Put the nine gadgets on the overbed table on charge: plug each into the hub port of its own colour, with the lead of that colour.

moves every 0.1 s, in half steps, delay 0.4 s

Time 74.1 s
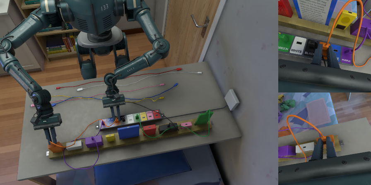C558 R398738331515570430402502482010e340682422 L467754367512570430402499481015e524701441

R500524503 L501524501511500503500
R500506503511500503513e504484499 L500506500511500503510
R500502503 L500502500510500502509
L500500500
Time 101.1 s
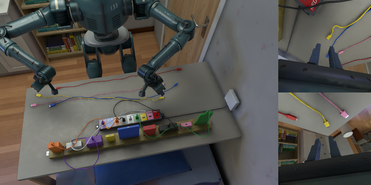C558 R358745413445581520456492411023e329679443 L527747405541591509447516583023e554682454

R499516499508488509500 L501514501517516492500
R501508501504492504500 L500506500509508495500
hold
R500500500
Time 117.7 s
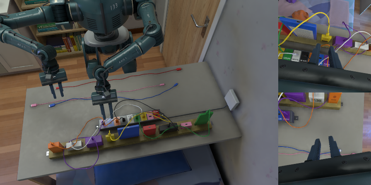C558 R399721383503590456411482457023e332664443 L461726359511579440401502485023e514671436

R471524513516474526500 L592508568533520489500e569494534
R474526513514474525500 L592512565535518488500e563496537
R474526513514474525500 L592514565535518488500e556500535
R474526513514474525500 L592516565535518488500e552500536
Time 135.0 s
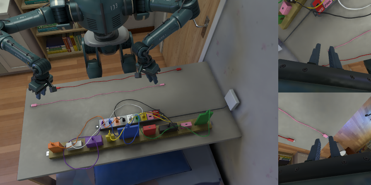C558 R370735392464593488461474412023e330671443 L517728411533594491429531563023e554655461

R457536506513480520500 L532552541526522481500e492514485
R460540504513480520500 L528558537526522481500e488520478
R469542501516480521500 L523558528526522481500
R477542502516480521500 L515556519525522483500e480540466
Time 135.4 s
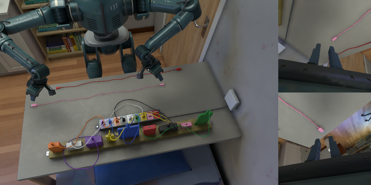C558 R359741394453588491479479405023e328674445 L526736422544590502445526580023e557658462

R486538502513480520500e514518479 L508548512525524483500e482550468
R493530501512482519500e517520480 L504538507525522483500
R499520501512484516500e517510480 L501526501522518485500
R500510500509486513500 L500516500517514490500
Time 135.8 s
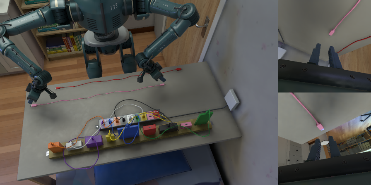C558 R351750394441580492497488401023e329676443 L531748429557581510463515592023e554662458

R500504500 L500506500509508495500
R500502500501498501500 L500504503503504497500
L500500500
hold
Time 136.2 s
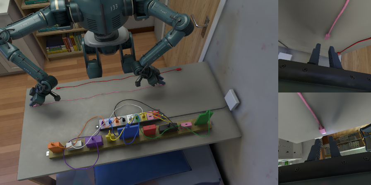C558 R349756395432573491511498401023e333679439 L532755430568572514479501598023e549671451

R500502500 L500502500
R500512500 L500512500
R500524500 L500522500
R500526500 L500526500
R500524500 L500524500
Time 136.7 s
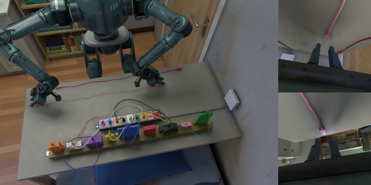C558 R349756395431571490513499401023e334679437 L532756430570570514482499598023e547671449

R500516500e499518499 L499516499
R500510500e499516501 L499510499
Re499506501
R500500500500498500500
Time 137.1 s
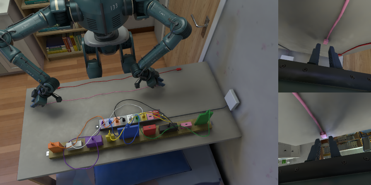C558 R349760395431571490513499401023e335681436 L532760430570570514481499598023e546674448

R500500500500498500477 L500500500500500500477
hold
R500502500
hold
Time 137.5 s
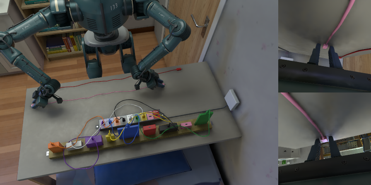C558 R349763395431571490513499401023e335683436 L532763430570570514481499598023e545676448

hold
hold
R503490500 L500490500
R507476502 L503476500499498501500
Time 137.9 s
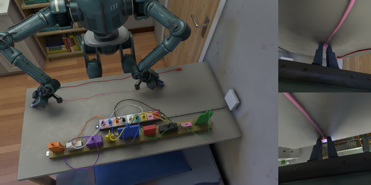C558 R349763395431571490514499401014e335683436 L532763430570570514481499598011e545676448

R514452501497506494500 L506452500494494505500
R520430501493510490500 L508430500490492507500
R525414501489514485500 L510412499487488509500
R531404502488516484500 L510402496484484512500e540440553
R536400497487516482500 L515400492481482512500e537442558
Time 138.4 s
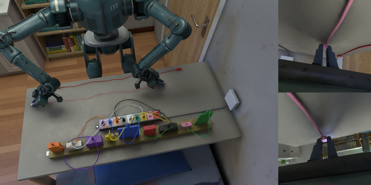C558 R350759395431572490513499401014e334683437 L532759430569571514480500598010e546674449

R540402493487516482500 L517402490481482512500e535452560
R544406489487516482500 L518404484481484512500e531460558
R549408485487516482500 L519408480481484512500
R555414480487518480500e522450488 L521412473481482512500
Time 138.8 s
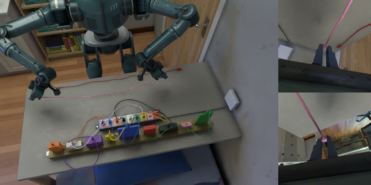C558 R356740395439578491502490401014e331677441 L534740429562578512470509595010e555663458

R562420473487516480500e535432485 L526418466481482515500
R568428465487516482500e543434479 L529428458481484515500
R574438460487516482500e551442476 L532438449481484512500
R577454451485516481500e555454472 L533452441481484512500
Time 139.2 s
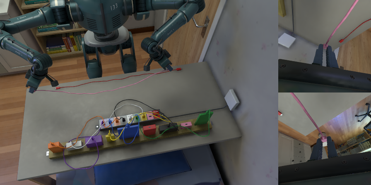C558 R367719393449585489488481403014e332671441 L538719426553585507457519588010e561654471

R582468444485516481500 L534466434481484512500
R585480442485516481500 L536480430481484512500
R586490440485516481500 L537490428478484512500
R590496445485516481500 L533496432478484512500
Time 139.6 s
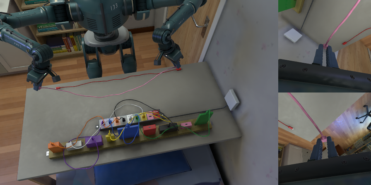C558 R382704385460591486473474407014e341657437 L545704416543590501444526579010e564651477

R593496451485514481500e567496469 L529496436480484513500
R596496456485514481500e568494474 L526496439480484513500e491504484
R597496461485516481500e568498476 L521494446480484513500
R601496468485516481500 L516494453481484512500
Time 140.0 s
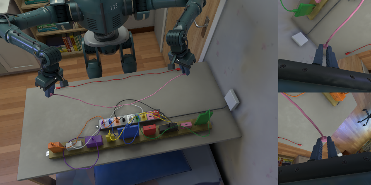C558 R401700372471594481458470415014e354653429 L552700400535593492432531567010e563652474

R605496475485516481500 L512496460481484512500
R606496482485516481500 L509496465480484513500
R605496488485516481500 L504496472480482513500
R605496497485516481500 L498496477480482513500
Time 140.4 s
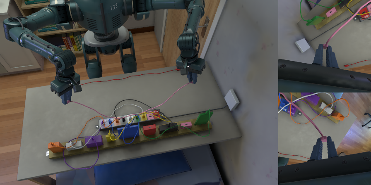C558 R422699363482595474443468424014e370652423 L558699388527595482421532553010e561653471

R606496501485514481500 L495496483480484513500
R607498505485514481500 L494498487480484513500
R607502511487516480500e566502505 L494502487480484513500
R606508512487516480500e566504507 L492508485482484513500
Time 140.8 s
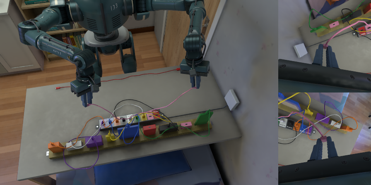C558 R445698360491594466430470435014e385654419 L559698381521594472412531537010e561656469

R604516514485516481500e569508510 L492512483482484513500
R601528516485516481500e566516510 L492522480480484513500
R597536517485516481500e562522511 L493532477480484513500
R591548520485514481500e559526511 L497542473480484513500
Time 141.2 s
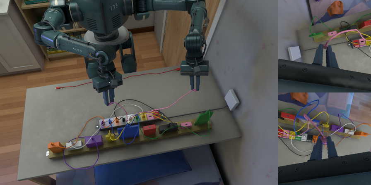C558 R468698362500591458419475447014e400655419 L558698377516590460406526522010e564657472

R582562522485514481500 L497552467480484513500
R568576525485516481500 L499566466482484513500e503528492
R557586527487516480500 L500574465482484513500e501528489
R548592526487516480500 L500580467480484513500e501534486
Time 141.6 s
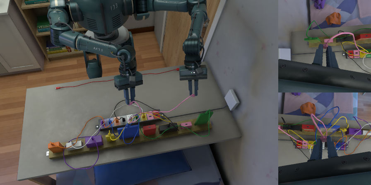C558 R490705365507585448410483460014e415658421 L556704373513585449402519506010e566661474

R541594522485516481500 L500586473480484513500e502538490
R533592519488514484500 L499586482483486510500
R523584514491510487500e521566505 L499582487487490509500
R515570508 L498570491493494504500
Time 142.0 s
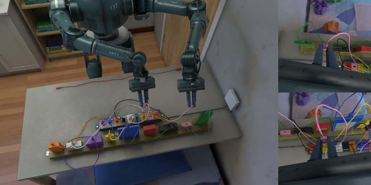C558 R504722371511578439404492472014e425666423 L556719365512578439401509492010e567667472

R508556506 L499556496
R503538503e503536503 L500538500500500500500
R501522501e497530500 L501522501
R499510499 L501510501
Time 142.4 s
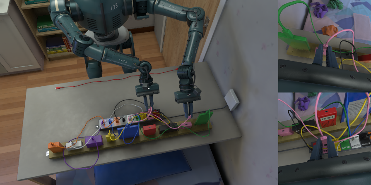C558 R510742375513572432402501482014e432678425 L556737362512572432402500482010e567675469

hold
hold
hold
R501496504 L500506500
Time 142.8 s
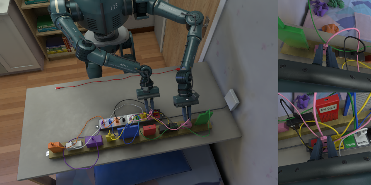C558 R511749375514572431402501482014e433687426 L556744361512572431402500482010e566680468

R501494507501500499500 L500512500
R502498511 L499520499
R501504513501502499500 L499526499
R502512511503502500500 L499528501501498501500
R501518507503500500500 L500528503503498500500
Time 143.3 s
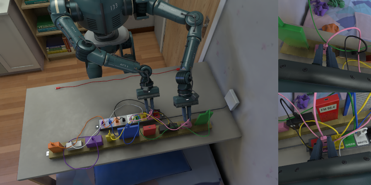C558 R511748376514572432402501481014e433687426 L556745361513572431402500482010e566680468

R501516501 L500532503506500500500
R500510497 L500536506507500502500
R498506483503500500500 L500540506
R496506471 L500544506510500502500
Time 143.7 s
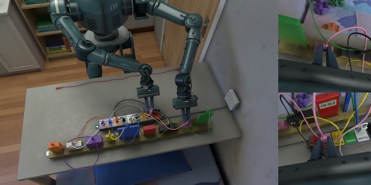C558 R512750378514573433402502482014e433687426 L556750361513571431402499481010e566682467

R500506479
R505504493
hold
R503504497
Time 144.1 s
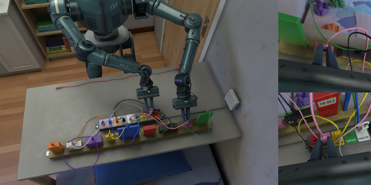C558 R511751376514573433402502482014e433689426 L556750361513570430402499481010e566683467

R503506497
R503510497
R503518497
R502524496
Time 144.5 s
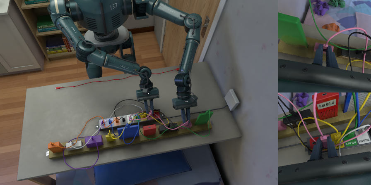C558 R511751375514573433402503482014e433690426 L556750361513571431402499481010e566683466

R500534497504500502500
R500542497
R500550497510500502500
R500556497
